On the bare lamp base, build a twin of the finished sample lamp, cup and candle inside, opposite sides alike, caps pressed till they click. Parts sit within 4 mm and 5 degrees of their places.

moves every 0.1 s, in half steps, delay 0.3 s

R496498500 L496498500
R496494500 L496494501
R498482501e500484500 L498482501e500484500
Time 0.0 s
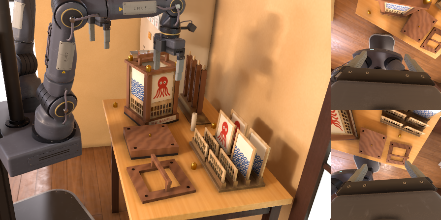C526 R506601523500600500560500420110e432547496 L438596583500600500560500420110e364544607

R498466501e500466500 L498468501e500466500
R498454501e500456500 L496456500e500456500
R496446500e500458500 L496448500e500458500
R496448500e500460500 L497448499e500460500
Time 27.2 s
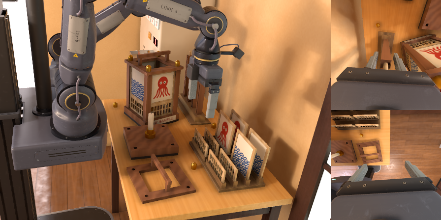C526 R528601460500600500532500405110e453520453 L550636608500600500403500475044e475555594

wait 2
L498498501500500500460
L498498501500500500460
L496498500500500500460
L496498500500500500464
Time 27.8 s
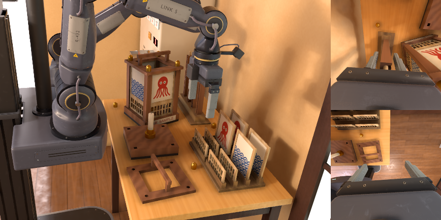C526 R528601460500600500532500405110e453520453 L550638608500600500403500475044e476556595

L498498501
hold
L498488501
L498470501e498494490
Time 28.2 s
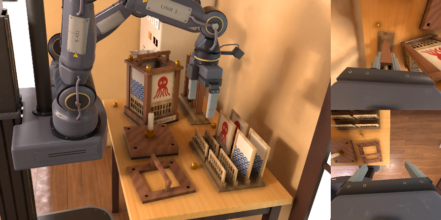C526 R528601460500600500532500405110e453520453 L550638608500600500403500475024e475556594

L494454496500496500500
L488444492500490500500
L473452478500474500500
L451476461500452500500
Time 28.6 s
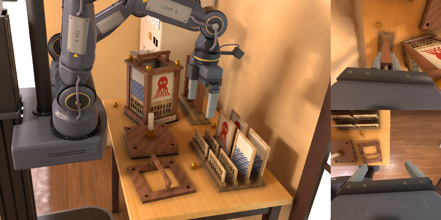C526 R528601460500600500532500405110e453520453 L550635608500600500403500475024e475555594

L439490450500438500500
L437494446500434500500
L437496445498434501500
L434496443498432501500
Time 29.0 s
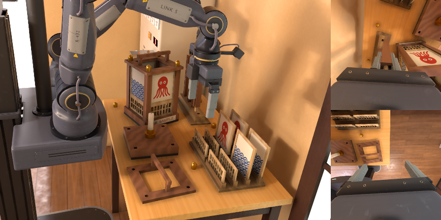C526 R528601460500600500532500405110e453520453 L544627603500600500411500455024e469546590

L435496445501430502500
L436496447501432502500
L435496445498432501500e457466454
L437494446498434501500
